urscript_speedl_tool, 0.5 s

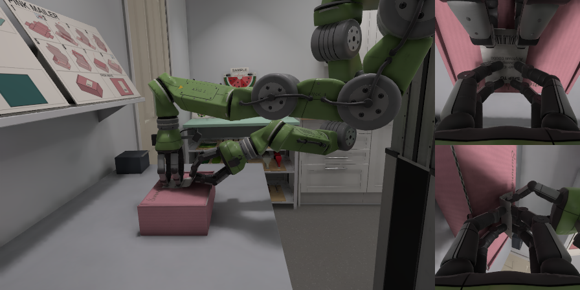R -71 246 742, -90 43 5, -42 -91 3, 0, tips 18 -9 146, 18 7 147, -18 8 146, -18 -8 147. L -138 262 742, 1 100 0, -6 0 -100, 17, tips 19 18 145, 18 -15 144, -18 -13 144, -18 13 144. Base. Camera 1215, -1 22 98, 100 4 0

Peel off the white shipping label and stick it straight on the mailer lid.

speedl(in_tool([0.000, 0.007, -0.020, 0.00, 0.00, 0.00]), a=5) # right
rq_move(201) # right
set_thumb([0.002, -0.035, 0.000]) # right
set_index([0.000, 0.030, 0.000]) # right
set_middle([0.000, 0.029, 0.001]) # right
set_ring([0.000, -0.036, 0.000]) # right
speedl(in_tool([0.000, 0.001, 0.000, 0.00, 0.00, 0.00]), a=5) # left
rq_move(222) # left
set_thumb([0.000, 0.004, 0.001]) # left
set_index([0.000, -0.008, 0.003]) # left
set_middle([0.000, -0.008, 0.004]) # left
set_ring([0.000, 0.011, 0.003]) # left
set_base([0.000, 0.000, 0.000])
